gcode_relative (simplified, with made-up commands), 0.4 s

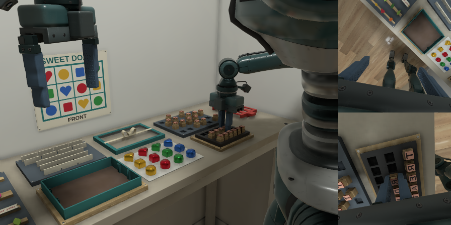R 222 -406 34, 0 0 -100, -87 49 0, 17. L 384 162 296, 0 0 -100, 0 -100 0, 110. Base. Camera 91 515 398, 32 -89 -32, -94 -34 -1

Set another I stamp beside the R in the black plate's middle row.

T1 G91 G1 X0.0 Y-0.1 Z0.6 A0.0 B0.0 C0.0 S31.6
